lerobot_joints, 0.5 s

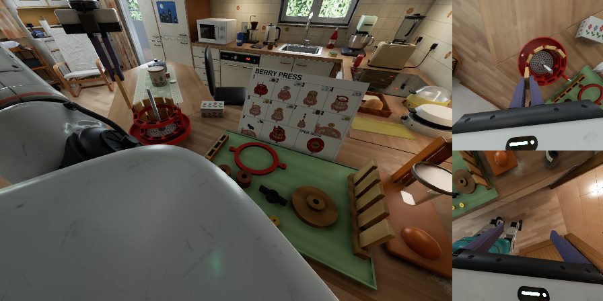R joints -12 130 47 106 137 -102 43, 330 -280 347, 0 0 -100, 0 -100 0, 128. L joints 38 134 -52 67 -58 99 27, 97 719 289, 0 0 -100, 99 -17 0, 11. Torso joints 398. Base. Head 58 44. Camera 114 69 471, 38 61 -69, 85 -53 0
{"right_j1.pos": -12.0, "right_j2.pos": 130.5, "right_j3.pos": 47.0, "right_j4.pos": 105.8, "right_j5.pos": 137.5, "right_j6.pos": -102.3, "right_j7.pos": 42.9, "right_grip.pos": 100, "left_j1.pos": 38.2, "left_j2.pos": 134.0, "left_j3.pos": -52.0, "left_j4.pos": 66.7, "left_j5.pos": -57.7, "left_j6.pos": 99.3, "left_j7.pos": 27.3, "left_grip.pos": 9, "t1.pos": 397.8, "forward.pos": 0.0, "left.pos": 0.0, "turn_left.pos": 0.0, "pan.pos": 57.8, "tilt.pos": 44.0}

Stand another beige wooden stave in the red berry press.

{"right_j1.pos": -12.0, "right_j2.pos": 130.5, "right_j3.pos": 47.0, "right_j4.pos": 105.8, "right_j5.pos": 137.5, "right_j6.pos": -102.3, "right_j7.pos": 42.9, "right_grip.pos": 100, "left_j1.pos": 41.8, "left_j2.pos": 133.8, "left_j3.pos": -56.8, "left_j4.pos": 71.8, "left_j5.pos": -58.7, "left_j6.pos": 94.6, "left_j7.pos": 29.3, "left_grip.pos": 0, "t1.pos": 397.8, "forward.pos": 0.0, "left.pos": 0.0, "turn_left.pos": 0.0, "pan.pos": 57.7, "tilt.pos": 44.0}
